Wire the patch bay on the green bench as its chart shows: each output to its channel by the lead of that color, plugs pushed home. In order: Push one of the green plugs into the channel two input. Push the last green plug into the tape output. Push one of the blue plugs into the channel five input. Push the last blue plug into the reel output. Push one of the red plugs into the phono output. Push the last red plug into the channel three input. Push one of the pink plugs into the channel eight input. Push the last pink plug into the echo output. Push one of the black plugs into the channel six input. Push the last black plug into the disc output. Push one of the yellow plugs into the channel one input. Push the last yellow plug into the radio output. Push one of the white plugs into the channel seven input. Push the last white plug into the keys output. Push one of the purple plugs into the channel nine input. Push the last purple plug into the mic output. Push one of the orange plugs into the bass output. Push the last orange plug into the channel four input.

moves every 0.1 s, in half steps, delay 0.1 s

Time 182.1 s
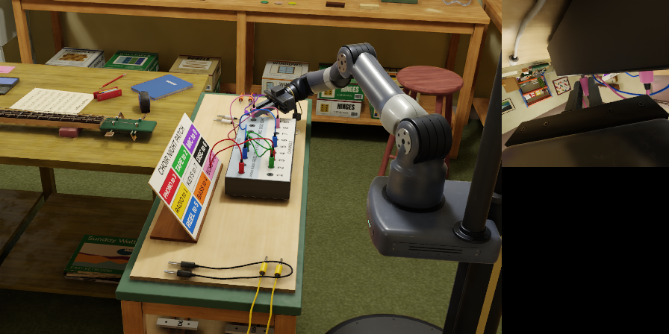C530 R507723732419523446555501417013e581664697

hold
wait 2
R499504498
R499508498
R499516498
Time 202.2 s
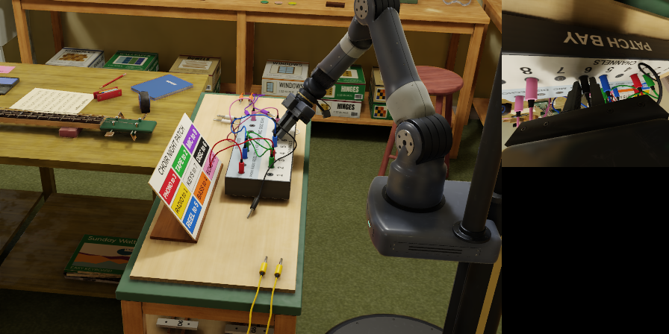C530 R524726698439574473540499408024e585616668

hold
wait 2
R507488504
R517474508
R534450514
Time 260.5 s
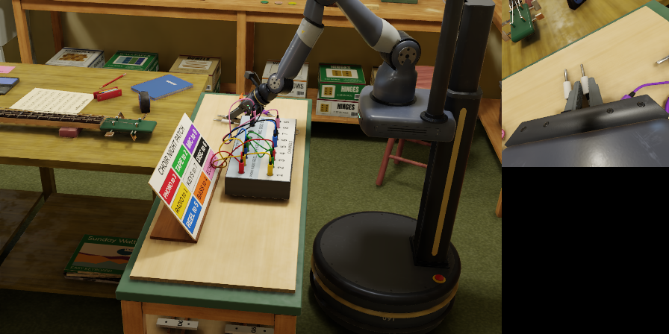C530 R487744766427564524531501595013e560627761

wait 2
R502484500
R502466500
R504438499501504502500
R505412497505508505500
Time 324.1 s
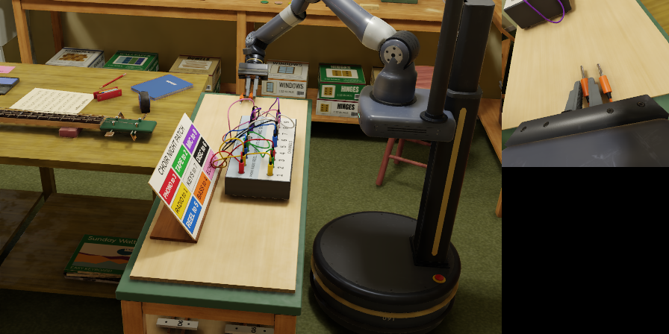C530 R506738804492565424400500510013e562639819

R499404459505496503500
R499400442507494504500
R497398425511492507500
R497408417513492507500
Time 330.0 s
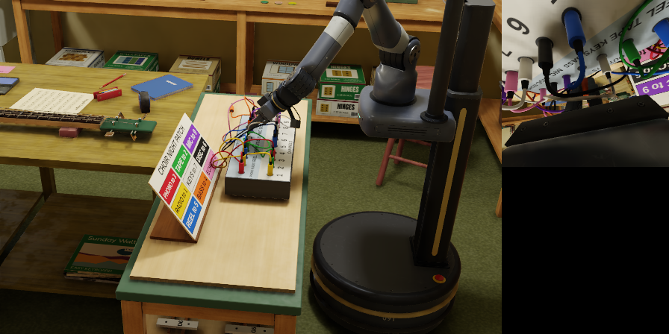C530 R505721700440575527456498410013e584620730

R501508502
R501510502
R501510502
R501512502
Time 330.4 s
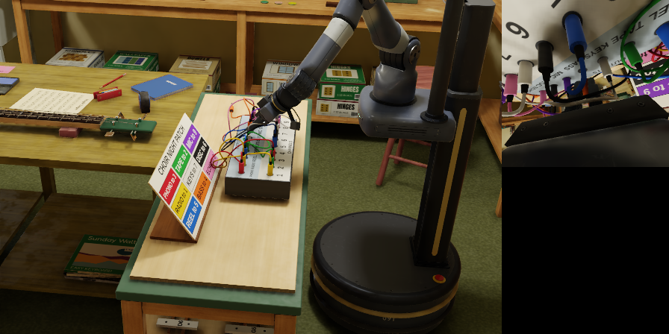C530 R505723700440575528456498410013e583622729

R501514502
R501514502
R501512502
R501512502
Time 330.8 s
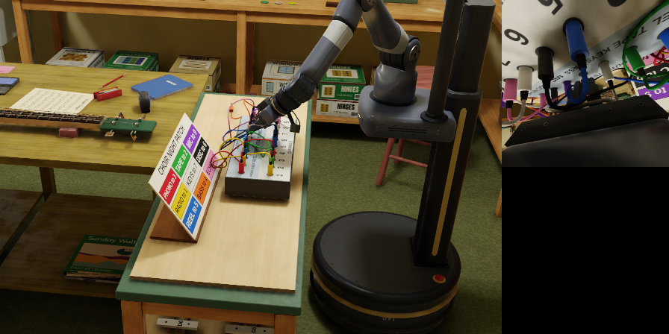C530 R505725700440575528456498410013e583623729

R501514502500500498500
hold
hold
hold
R501508504
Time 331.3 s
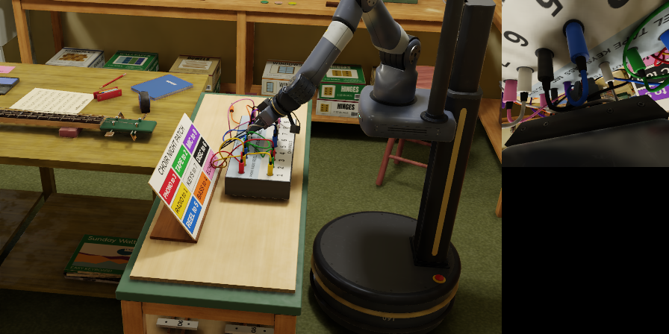C530 R505725700440575528456499410013e583623728

R501506504
R501502504
R501500502500500498510
R501498502500500498506
R501498502
hold
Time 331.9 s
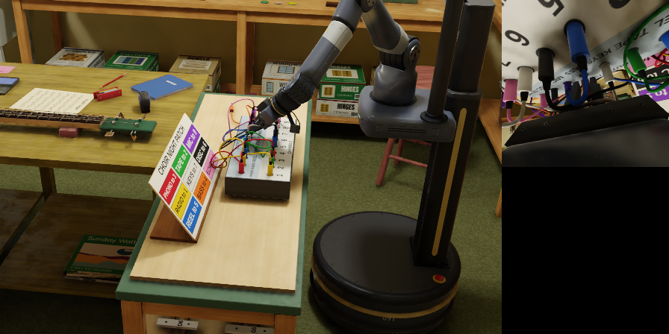C530 R505725701441575528456499410019e583623729

R501498502
R501492502
R501488502
hold
hold
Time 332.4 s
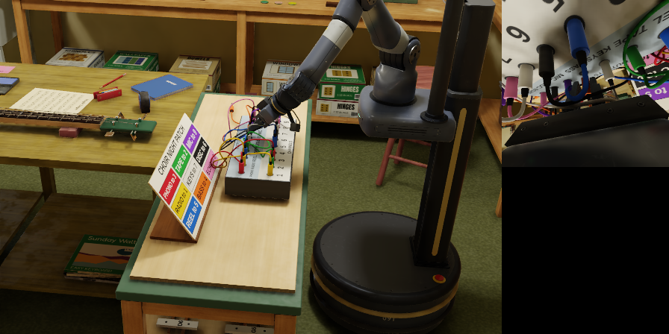C530 R506724701441575528456499410019e583622729

R500498500500500502480
hold
hold
hold
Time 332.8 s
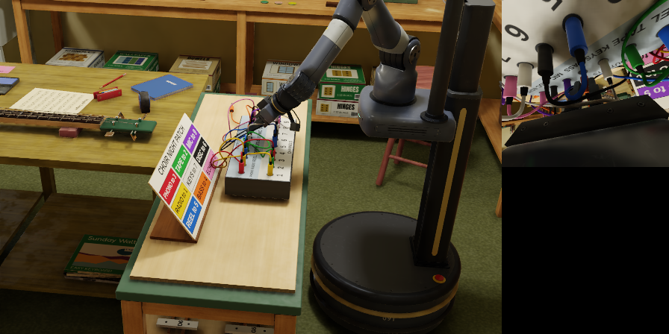C530 R505724700440575528456499410014e583622729

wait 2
R503504503
R503510503
R503518503
R503526505
R503532505
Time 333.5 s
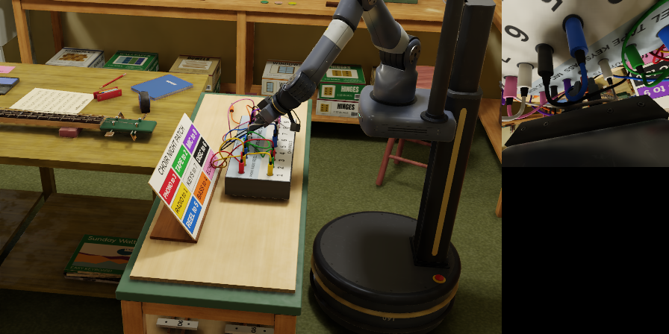C530 R505724700439574528456499410014e583622728

R503536505
R503534505
R503534505
R503532505
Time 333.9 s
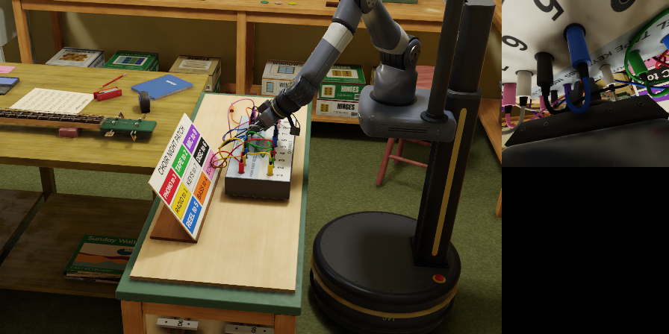C530 R505727700439574528456499410013e582624728

R503534505
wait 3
R503524505
R503514505
R503506505
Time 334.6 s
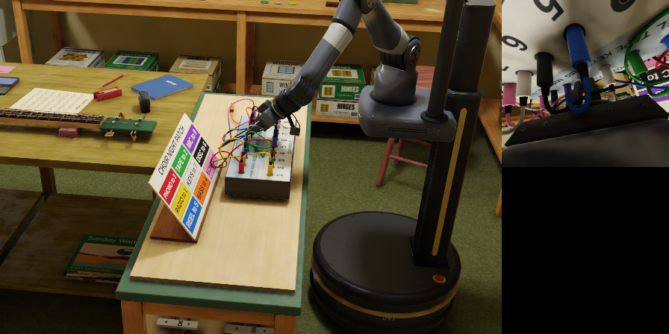C530 R505727700439574528456499410013e582624728

R503498505
R503496503
R503494503
hold
hold
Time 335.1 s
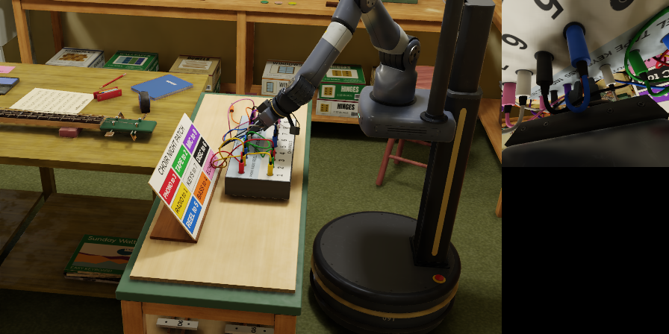C530 R505727700440575528456499410013e582623728

R503496503500500498510
R503498503
hold
hold
R501500502
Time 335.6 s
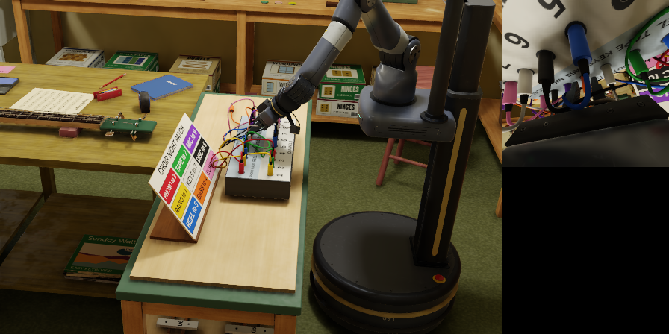C530 R505726701441575528456499410023e582623728

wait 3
R509488498
R518474494
R532452487
R543432481
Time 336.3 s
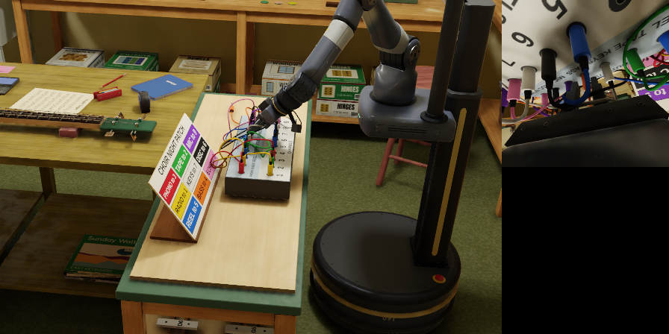C530 R508723700441575528456499410023e586620729

R552410479504498499500
R549402485514494495500
R528412502527484488500
R507428524538474478500
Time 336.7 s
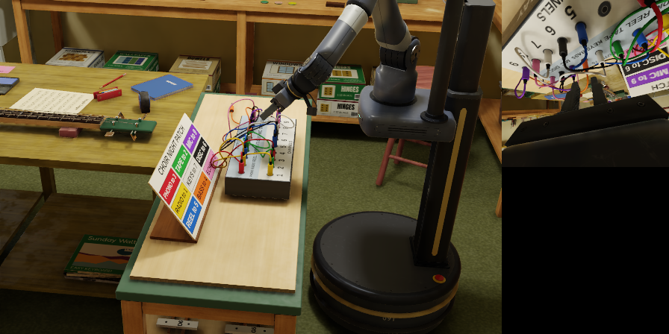C530 R518704696442575531460507409023e596611733

R493444539543470473500
R487456548543472473500
R482464559544472469500
R477468571543470467500
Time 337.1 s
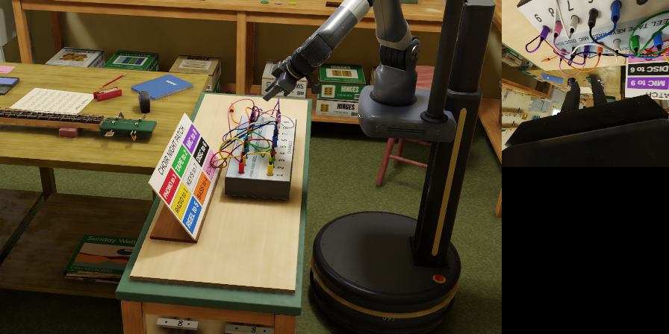C530 R516692704449574543485542410023e595609737

R473474580539470466500
R471480590537472463500
R468488601538472462500
R467496607536472459500
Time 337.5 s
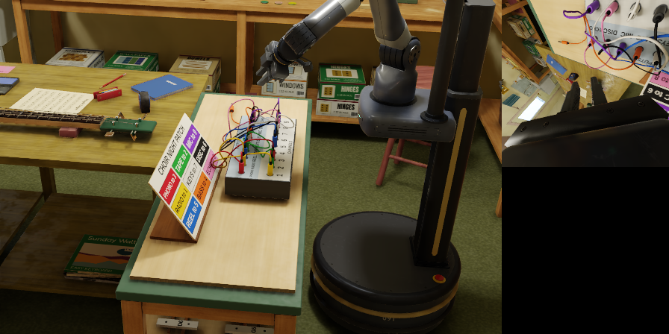C530 R510687722458573554518565426023e591608743

R466506609533472456500
R465514607531472456500
R468526603529472455500
R470536596527474455500
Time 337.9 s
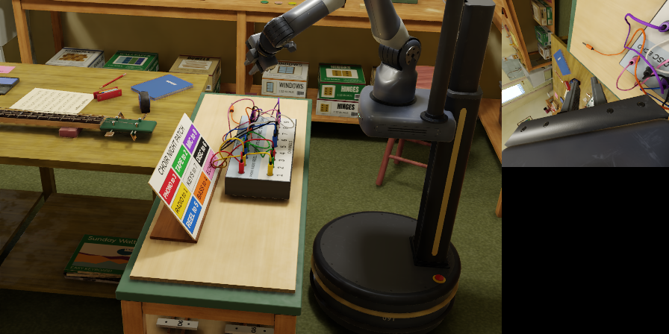C530 R502690745469571563554568450023e583610749

R472548586523474454500
R476562577522474452500
R480574567520474449500
R484584558518476449500
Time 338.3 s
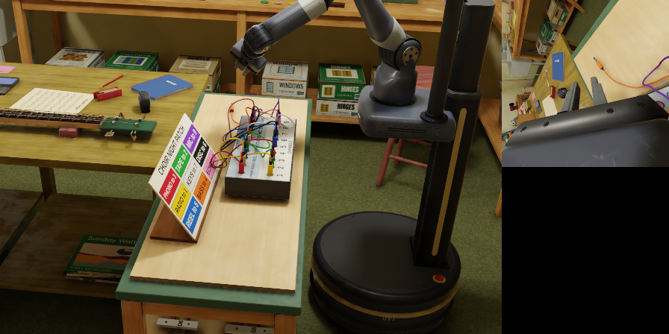C530 R496702763481568571583549474023e571619752

R487594548514476448500
R489600540512476449500
R492594533508480459500
R496582528505486468500
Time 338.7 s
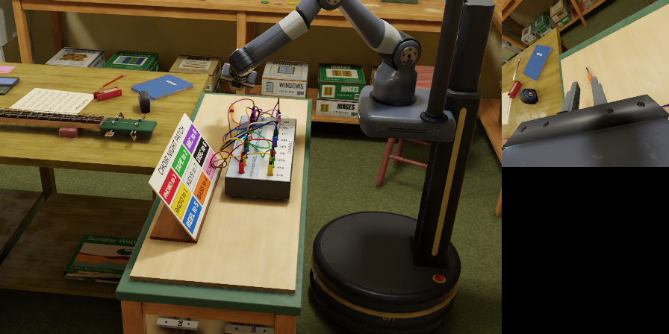C530 R493723773495566575599515494023e558634752

R498562524503490478500
R499544520501494488500
R501524515
R501510506
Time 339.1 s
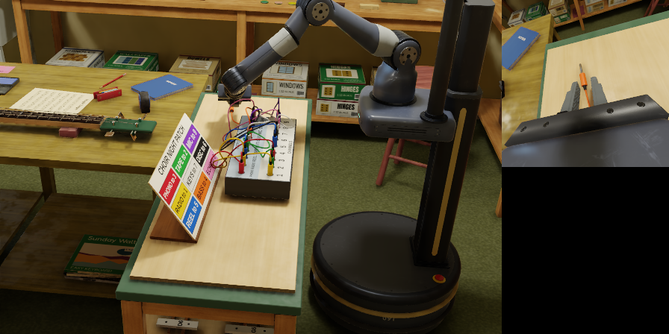C530 R492736778499564576600500501023e553642753

R501502502500500500500
hold
hold
hold
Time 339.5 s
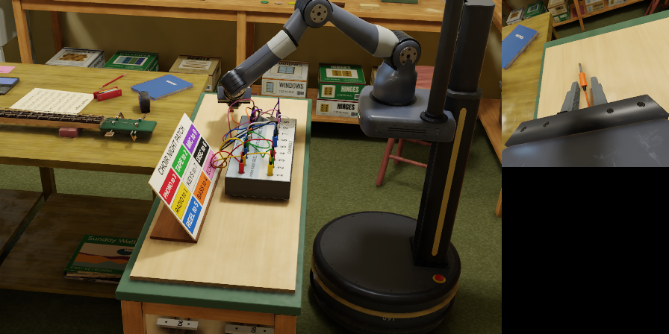C530 R492736778500564577600500501023e553643753

hold
R499502512
R495506523
R493518531
R493526529
R497528522
